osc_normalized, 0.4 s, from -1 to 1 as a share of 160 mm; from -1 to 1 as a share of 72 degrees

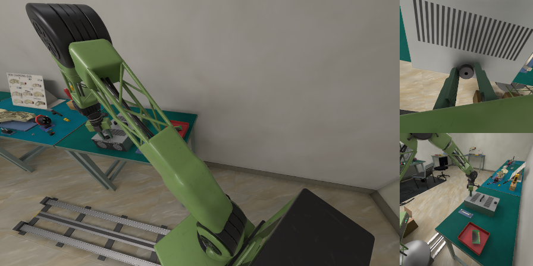R 852 213 90, 0 0 -100, -39 -92 0, 33. Camera 5 142 693, 57 -47 -67, -63 -78 0

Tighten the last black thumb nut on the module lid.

[0.002, -0.002, -0.001, 0.000, 0.001, 0.153, 0.69]
